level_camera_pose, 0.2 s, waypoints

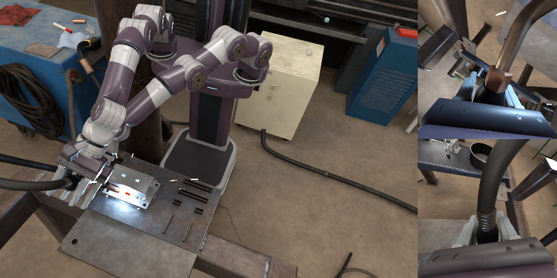R -302 600 338, -47 68 -57, -88 -41 24, 45. L -313 696 379, -43 54 -72, 89 39 -24, 48. Base. Camera 1528, 6 74 67, 100 -8 0
R425650335453568443412459524045 L422674345457554428589539476048 B500500500

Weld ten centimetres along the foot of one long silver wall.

R426651334453568443412457521031 L420672345459555427589539479039
